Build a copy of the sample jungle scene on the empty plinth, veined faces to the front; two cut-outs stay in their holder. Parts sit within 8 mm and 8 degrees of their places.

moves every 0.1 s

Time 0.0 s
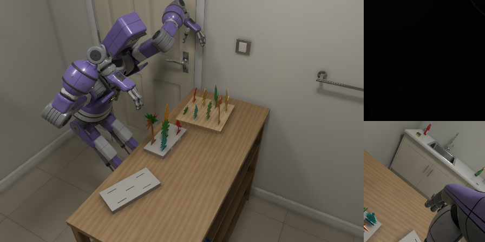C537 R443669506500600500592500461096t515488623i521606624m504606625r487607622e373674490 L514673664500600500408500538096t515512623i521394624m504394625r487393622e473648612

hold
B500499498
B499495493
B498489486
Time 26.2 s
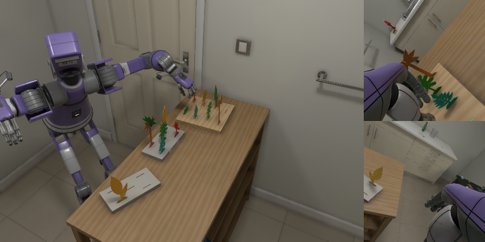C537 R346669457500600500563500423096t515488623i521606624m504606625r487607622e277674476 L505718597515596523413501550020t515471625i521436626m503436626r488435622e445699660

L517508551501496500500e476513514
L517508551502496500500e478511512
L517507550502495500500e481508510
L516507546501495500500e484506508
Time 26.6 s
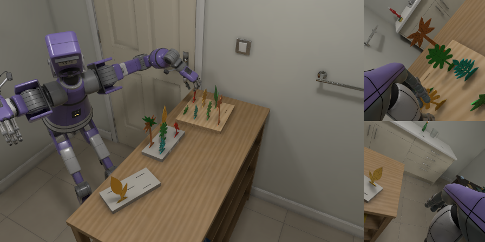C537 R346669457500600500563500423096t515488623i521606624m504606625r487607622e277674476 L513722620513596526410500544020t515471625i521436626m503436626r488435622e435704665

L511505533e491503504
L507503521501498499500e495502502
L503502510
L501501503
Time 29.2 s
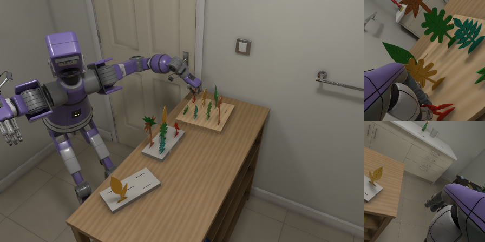C537 R346669457500600500563500423096t515488623i521606624m504606625r487607622e277674476 L517738630512596527409500541000t515461625i521448626m504447626r487452622e429708668

L500494500t501497499
L500488500
L500484500
L500485500
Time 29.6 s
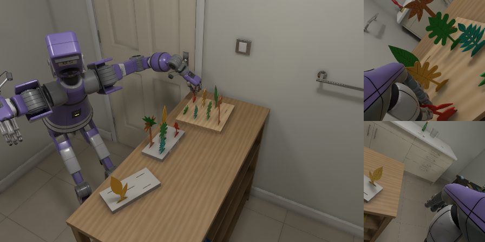C537 R346669457500600500563500423096t515488623i521606624m504606625r487607622e277674476 L517733630512596527409500541000t515462625i521447626m504447625r487453622e430707668

L500488500
L500493500e503502498
hold
hold
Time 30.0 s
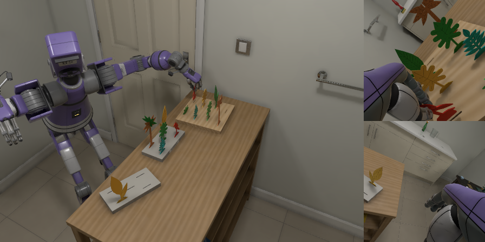C537 R346669457500600500563500423096t515488623i521606624m504606625r487607622e277674476 L517730630512596527409500541000t515462625i521447626m504447625r487453622e431707667

hold
L497497494
L493492485500501500500
L487485473500503500500
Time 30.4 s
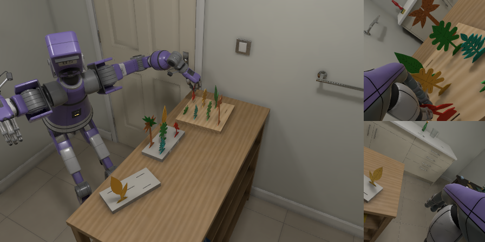C537 R346669457500600500563500423096t515488623i521606624m504606625r487607622e277674476 L516729628512596527409500541000t515462625i521447626m504447625r487453622e431706667

L482480463500503500500e513494495
L480479456500503500500e519493491
L480481454500503500500e523491488
L480484451500504500500
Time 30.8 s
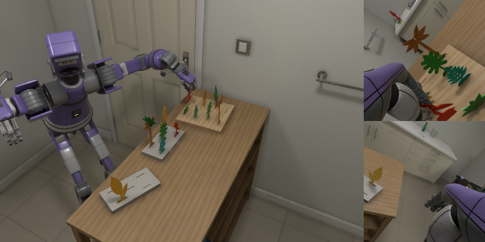C537 R346669457500600500563499423096t515488623i521606624m504606625r487607622e277674476 L507720609515595526411501546000t515461625i521447626m504447625r487453622e439703663

L480486450500504501500
L481487449499504501500
L483487450499504500500
L484487450500504500500
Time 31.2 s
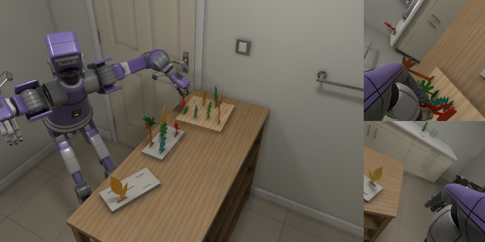C537 R346669457500600500563500423096t515488623i521606624m504606625r487607622e277674476 L499714586516596525414501551000t515461625i521447626m504447625r487453622e452695655

L484488448500504500500
L484488447499504500500
L484487448499504500500
L485488449500503500500
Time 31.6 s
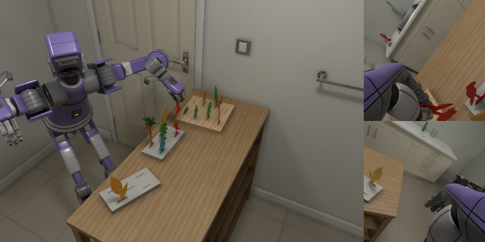C537 R346669457500600500563500423096t515488623i521606624m504606625r487607622e277674476 L492708563518596523417501556000t515461625i521447626m504447625r487453622e465685638

L485490449500504500500e520478453
L484493447499504500500e516479453
L484496449499504500500e511480453
L484498449499504500500
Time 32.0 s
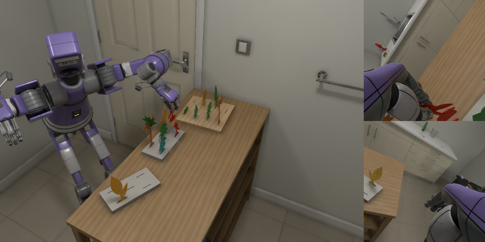C537 R346669457500600500563500423096t515488623i521606624m504606625r487607622e277674476 L485705540519596522421501561000t515461625i521447626m504447625r487453622e473676617

L483500448499504500500
L481503449499504500500
L480505449499504499500
L479509451500504499500t499497499e495492451
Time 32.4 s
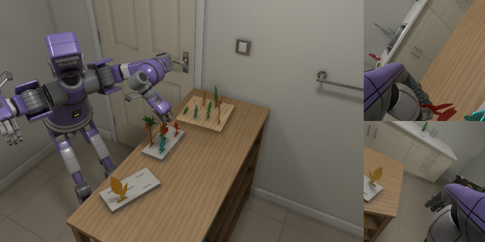C537 R346669457500600500563500423096t515488623i521606624m504606625r487607622e277674476 L477706517520596521424502565000t515461625i521447626m504447625r487453622e474671594

L477513453500504500500e493496454
L475516454499504500500e491500455
L473518455499504500500e489502457
L470518457499504500500
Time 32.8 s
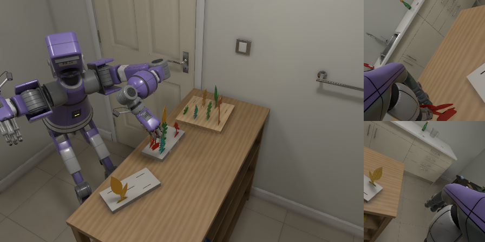C537 R346669457500600500563500423096t515488623i521606624m504606625r487607622e277674476 L468712499521596520427502569000t514462625i521447626m504447625r487453622e470670573

L468518459499504500500
L466518460499504500500
L464518462499504500500e478507460
L462517464499504499500e475506462
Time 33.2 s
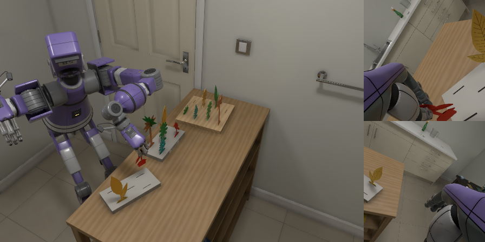C537 R346669457500600500563500423096t515488623i521606624m504606625r487607622e277674476 L452721479522596518432502573000t514462625i521447626m504447625r487452622e462673555

L460517466499503499500e473508464
L459518468499503500500e471509466
L459516470499504500500e469509468
L462514473499504500500e470508473
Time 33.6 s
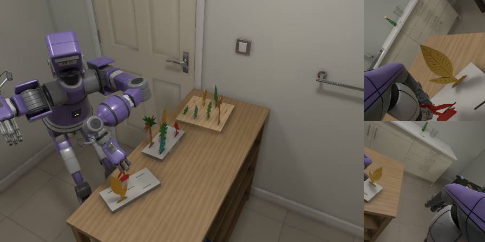C537 R346669457500600500563500423096t515488623i521606624m504606625r487607622e277674476 L434728464524596516436503577000t514462625i521447626m504447625r487453622e448677539

L466513478
L476508485499502500500
L486505491t501497499e489510491
hold
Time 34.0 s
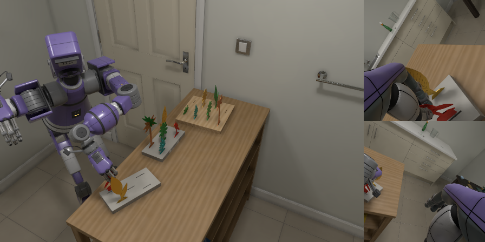C537 R345669457500600500563500423096t515488623i521606624m504606625r487607622e277674476 L422732457524596515438503579000t514462624i521447626m504447625r487453622e439681531

L499501499
hold
hold
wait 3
L501501500
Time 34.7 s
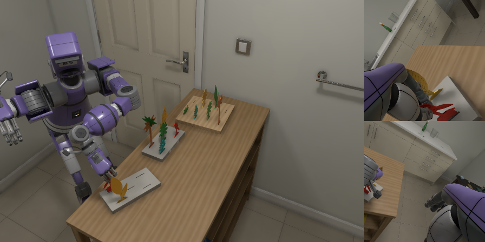C537 R346669457500600500563500423096t515488623i521606624m504606625r487607622e277674476 L422733457524596515438503579000t515462624i521447626m504447625r487453622e439681531

L501502500e501506500
L500504500e502509501
L500504500e502510501
L500504500
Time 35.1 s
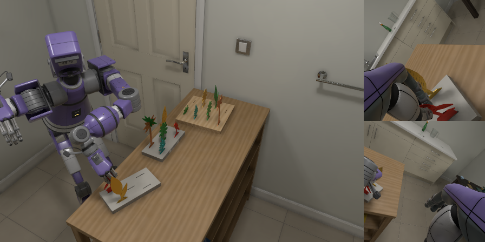C537 R346669457500600500563500423096t515488623i521606624m504606625r487607622e277674476 L422734457524596515438503579000t515462624i521447626m504447625r487453622e439685531

L500504500
hold
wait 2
L500501500
L500503500
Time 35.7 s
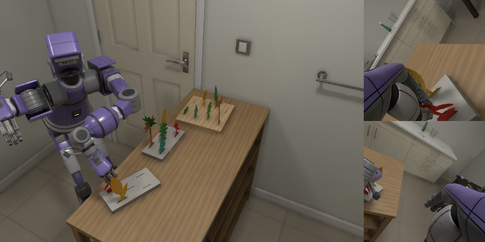C537 R346669457500600500563500423096t515488623i521606624m504606625r487607622e277674476 L422735457524596515438503579000t515462624i521447626m504447625r487453622e439686531

L500505500
L500506500
L500506500
L500505500
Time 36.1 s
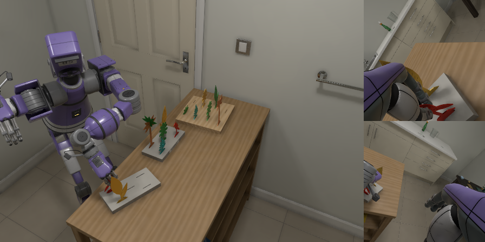C537 R346669457500600500563500423096t515488623i521606624m504606625r487607622e277674476 L422738457524596515438503579000t515462624i521447626m504447625r487453622e439687531

L500503500
hold
L500501500
hold
L500500500
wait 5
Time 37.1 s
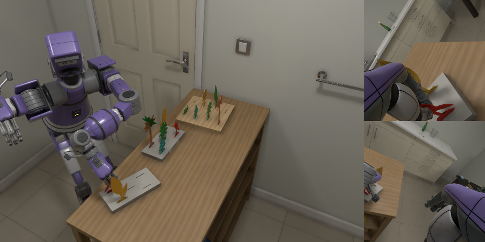C537 R346669457500600500563500423096t515488623i521606624m504606625r487607622e277674476 L422738457524596515438503579000t515462624i521448626m504447625r487453622e439688531

L500499500
Lt500499500i500501500
Lt500501500i500499500m500499500
L500498500t500501500i500499500r500498500
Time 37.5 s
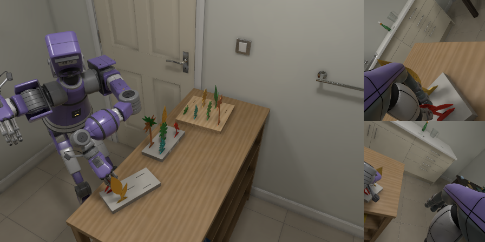C537 R346669457500600500563500423096t515488623i521606624m504606625r487607622e277674476 L422738457524596515438503579001t515462625i521447626m504446625r487453622e439688531

L501492502t500502500i500498500m500498500r500497500
L503484504t500503500i500497500m500497500r500497500
L509475509500499500500t500505500i500494500m500494500r500494500
L515469516500498500500t500508500i500490500m500491500r501491499
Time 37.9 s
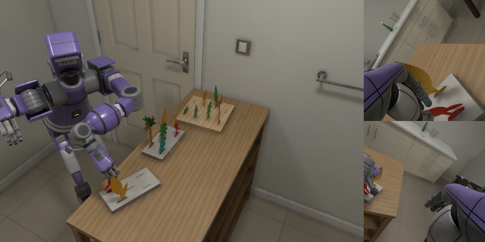C537 R345669457500600500563500423096t515488623i521606624m504606625r487607622e277674476 L425730460524596515438504578010t515467625i521442626m504441625r488447622e442684533

L524475525500497501500t500506500r500486500
L531484532500496501500t500503500r500491500e532490528
L535491535500496501500r500494500e533492532
L538494537500496501500
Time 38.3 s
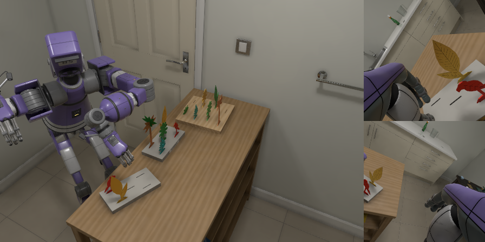C537 R346670457500600500563500423096t515488623i521606624m504606625r487607622e277674476 L439723474522596515434503575021t515471625i521435626m504436625r488435621e455680544

L540496538501495501500r500499500
L539495536501495501500
L539496535500496501500e524498540
L540496535500496500500
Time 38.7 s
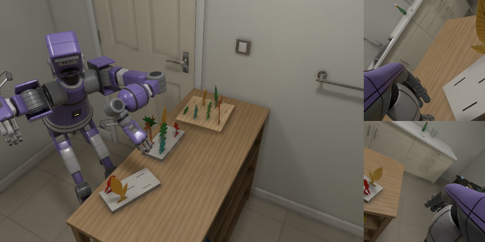C537 R346669457500600500563500423096t515488623i521606624m504606625r487607622e277674476 L456721490520597516429503570021t515471625i521435626m504436625r488435622e467680562

L539496535500495500500
L540496536500495501500
L540495535500496501500e513501544
L541496536501496501500e508499544
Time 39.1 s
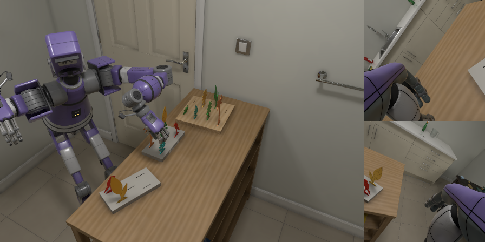C537 R346669457500600500563500423096t515488623i521606624m504606625r487607622e277674476 L474719506518597517424503565021t515471625i521435626m504436625r488435622e474681581

L541496536500495501500
L539496535500496501500
L540495536500496500500
L540496537500495500500
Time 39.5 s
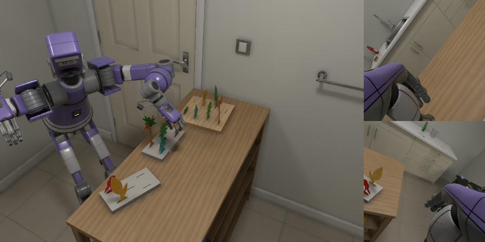C537 R346669457500600500563500423096t515488623i521606624m504606625r487607622e277674476 L491717521515597518420502560021t515471625i521435626m504436625r488435622e476682600

L539496538500495500500e496500538
L538496539500496501500
L536495539499496501500
L535496540499495500500
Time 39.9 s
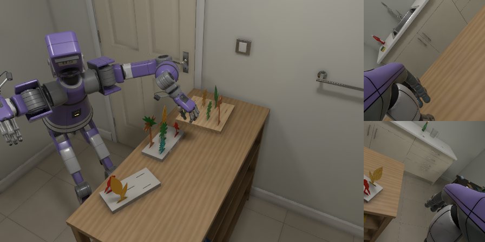C537 R346669457500600500563500423096t515488623i521606624m504606625r487607622e277674476 L507715539513598518416501555021t515471625i521435626m504436625r488435622e474683616

L534495541500495500500
L532495542500496501500
L531496544500496501500
L528496545500496500500
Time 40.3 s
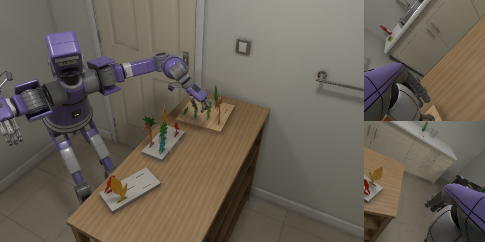C537 R346669457500600500563500423096t515488623i521606624m504606625r487607622e277674476 L519714555511598518413500550021t515471625i521435626m504436625r488435622e470686628

L527497546499495500500
L526499547499495500500
L522503545500496500500
L520507542500497500500
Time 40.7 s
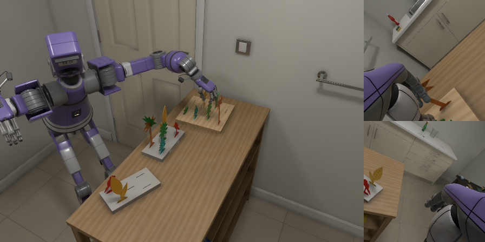C537 R346669457500600500563500423096t515488623i521606624m504606625r487607622e277674476 L532714578509598518410500543021t515471625i521435626m504436625r488435622e465687638

L515508531500498500500
L509506519500498500500
L504503508
hold
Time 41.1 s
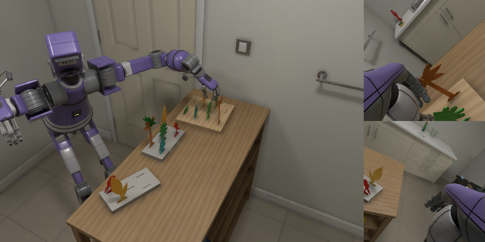C537 R346669457500600500563500423096t515488623i521606624m504606625r487607622e277674476 L535716585509598518409500541021t515471625i521435626m504436625r488435622e463688643

hold
hold
L500507500
L500515500t500496500i500504500m500503500r500503500
L501524500t501495499i500504499m500501500r500504500
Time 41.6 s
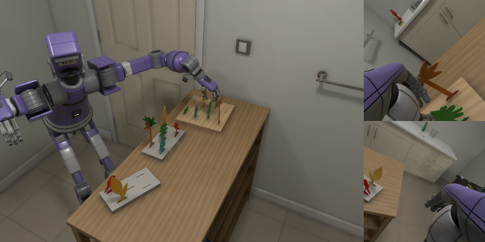C537 R346669457500600500563500423096t515488623i521606624m504606625r487607622e277674476 L535719585509598518409500541019t515470625i521436626m504436625r488436622e462689643

L501528500t501495499i500504499m500502500
L500523500t500499500i500501500m500502500
L500514500
L500506500
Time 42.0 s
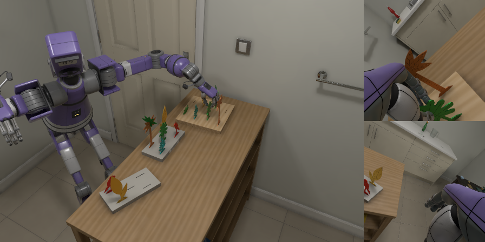C537 R346669457500600500563500423096t515488623i521606624m504606625r487607622e277674476 L535728585509598518409500541013t515467624i521439625m504439625r488439622e461689644

hold
hold
Lt500495500i500506500m500505500r500505500
hold
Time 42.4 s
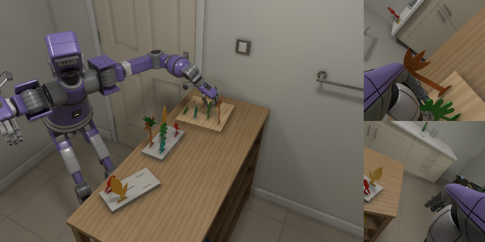C537 R346669457500600500563500423096t515488623i521606624m504606625r487607622e277674476 L535729585509598518409500541008t515465624i521442626m504442626r488441622e461689644

Lt500495500i500507500m500506500r500505500
Lt500495500i500506500m500506500r500505500
Lt500495500m500505500r500505500
Lt500499500i500503499m500501500r500505500
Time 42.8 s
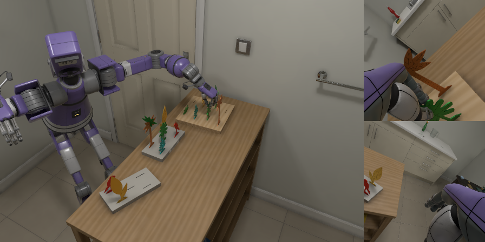C537 R346669457500600500563500423096t515488623i521606624m504606625r487607622e277674476 L535729585509598518409500541000t515462625i521447626m503447626r488447622e461689644

Lt500496498i499504498m501501499r500506500
Lr500501500
L500499500r500501499
L500497500r500502499
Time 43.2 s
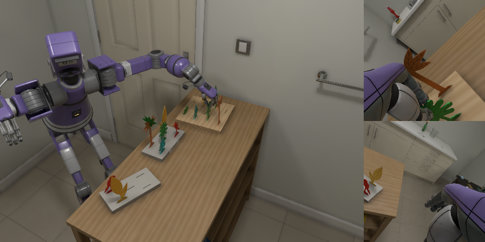C537 R346669457500600500563500423096t515488623i521606624m504606625r487607622e277674476 L535729585509598518409500541000t515462625i520448625m504448625r487449622e461689644

L500492499i500502500r500501499
L500486499
L500485500
L500487500
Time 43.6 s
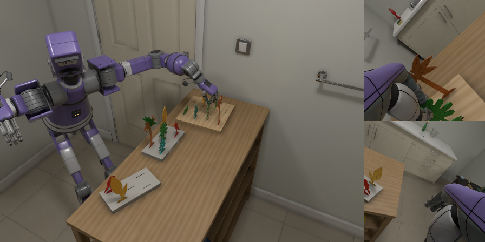C537 R346669457500600500563500423096t515488623i521606624m504606625r487607622e277674476 L535724585509598518409501541000t515462624i521448626m504448625r487449622e462689644

L500492500
hold
L500499500
hold
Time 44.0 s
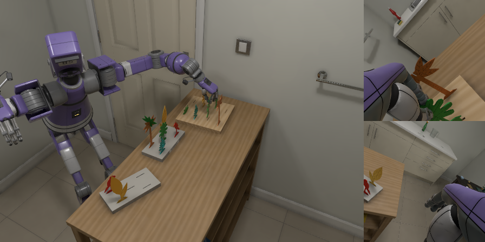C537 R346669457500600500563500423096t515488623i521606624m504606625r487607622e277674476 L535722585509598518409500541000t515462624i521448626m504448625r487449622e462689643

hold
L495500493
L489499485500502500500
L482498474500504500500
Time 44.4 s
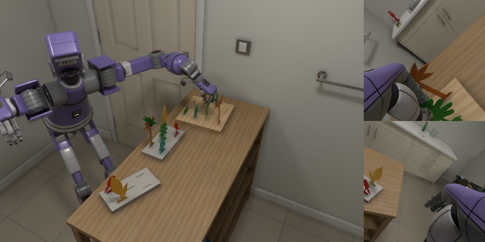C537 R346669457500600500563500423096t515488623i521606624m504606625r487607622e277674476 L532721581509598518410501543000t515462624i521448626m504448625r487449621e462689643

L475498465500504500500
L472499458499505500500
L471499455499505500500
L471500454500505500500
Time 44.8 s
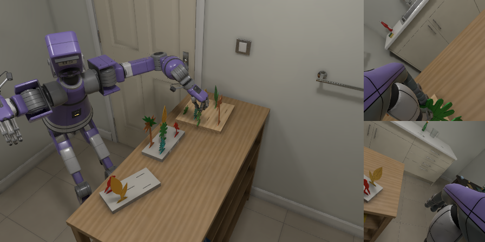C537 R346669457500600500563500423096t515488623i521606624m504606625r487607622e277674476 L520721562511598516413501550000t515462624i521448626m504448625r487449621e466689637

L472500454499506500500
L473500454499506500500
L473500453499506500500e513497469
L472500452499506500500e512495465
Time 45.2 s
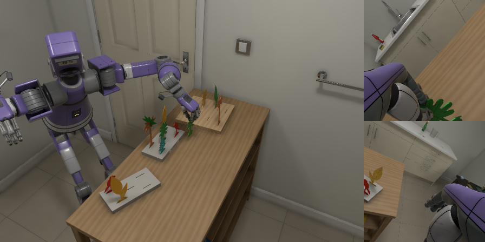C537 R346669457500600500563500423096t515488623i521606624m504606625r487607622e277674476 L508721541513598514418502557000t515462624i521448626m504448625r487449621e472688624

L473499454499505500500e510497464
L473500453499505500500e509497461
L474501453499505500500
L473500453500506499500
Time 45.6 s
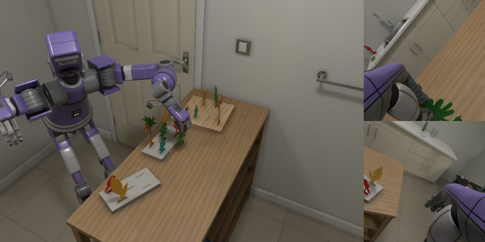C537 R346669457500600500563500423096t515488623i521606624m504606625r487607622e277674476 L496721520514598512423503563000t515462624i521448626m504448625r487449621e476687607

L472499453499506499500
L471500454499506500500
L470500455499506500500e497498458
L470500457499505500500e494495458
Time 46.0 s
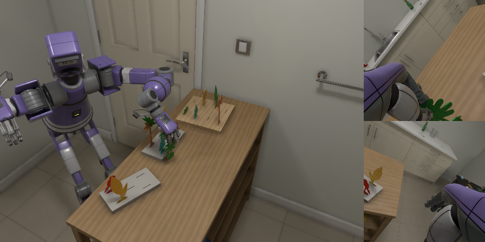C537 R346670457500600500563500423096t515488623i521606624m504606625r487607622e277674476 L483721500515598510429504570000t515462624i521448626m504448625r487449621e476687587

L468499458499505500500e491498457
L466499458499506499500e489497460
L463501459499506499500
L461500461499506500500
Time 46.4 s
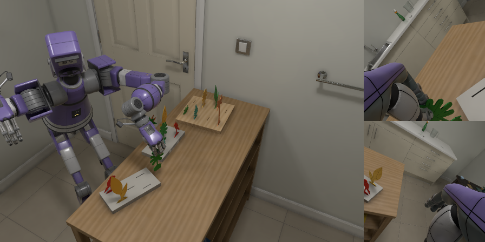C537 R346669457500600500563500423096t515488623i521606624m504606625r487607622e277674476 L468721481517598508435505576000t515462624i521448626m504448625r487449621e471685569

L461500464499505500500
L459500465498505500500e480497464
L459501468499505500500
L462503472499505500500
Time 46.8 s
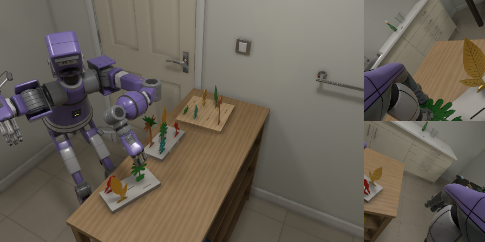C537 R346669457500600500563500423096t515488623i521606624m504606625r487607622e277674476 L450721466517598506441505581000t515462624i521448626m504448625r487449621e462685552

L467506477499505500500
L476505483
L486503490499502500500
hold
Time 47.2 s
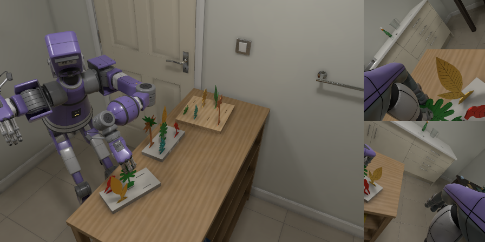C537 R345669457500600500563500423096t515488623i521606624m504606625r487607622e277674476 L441723460517598504444506583000t515462624i521448626m504448625r487449621e456686545

L499501500
hold
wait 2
L501501500
L502502499
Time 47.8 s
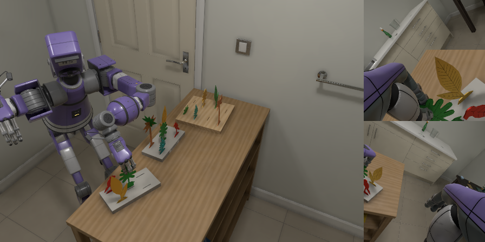C537 R346669457500600500563500423096t515488623i521606624m504606625r487607622e277674476 L441724460517598504445506583000t515462624i521448626m504448625r487449621e456687545

L501503499
L500504500
L500504500
L500503500
